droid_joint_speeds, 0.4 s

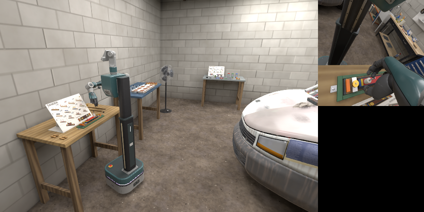R joints 77 11 -92 110 111 -74 -68, 252 128 153, -1 0 -100, -95 30 1, 29, tips 15 25 125, 24 69 126, 6 69 126, -10 40 66, -21 39 60. Torso joints 784. Base. Camera -1401 1120 768, 58 -75 -33, -79 -61 0

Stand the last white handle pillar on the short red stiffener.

[0.01, 0.62, 0.06, 0.03, 0.05, 0.01, -0.10, 0.70, 0.000, 0.000, 0.000, 0.000, 0.000, 0.000, 0.000, 0.000, 0.000, 0.000, 0.000, 0.000, 0.000, 0.000, 0.000, 0.001, 0.000, 0.000, 0.000]
